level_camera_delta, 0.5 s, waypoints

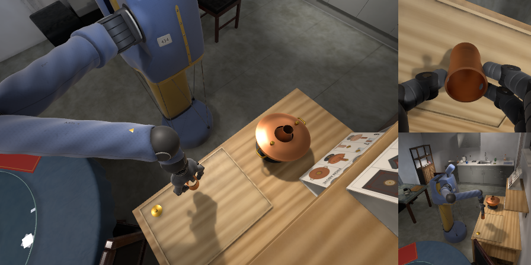R -95 775 128, 8 99 -7, 62 0 78, 43, tips 0 -33 176, 15 33 178, -15 32 178. Base. Camera 978, -7 91 41, 100 8 0

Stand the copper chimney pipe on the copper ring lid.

R655402577500500500485t500513496i500490497m500490498 B500500500
